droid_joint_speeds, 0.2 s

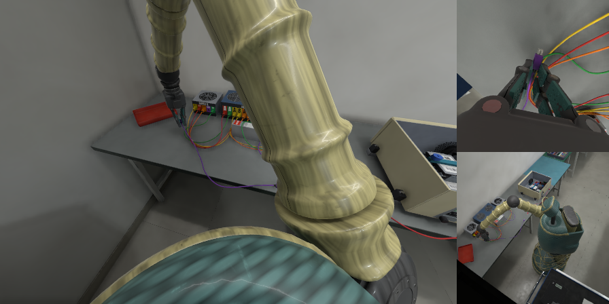R joints 142 -9 2 94 9 -49 1, 791 -111 86, -1 1 -100, 2 -100 -1, 12. Torso joints 477. Base. Head -27 46. Camera 122 -37 526, 62 -31 -72, -45 -89 0

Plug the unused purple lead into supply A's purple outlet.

[-0.10, 0.00, -0.39, -0.13, 0.28, -0.08, 0.69, 1.00, 0.000, 0.000, 0.000, 0.00, 0.00, 0.00]
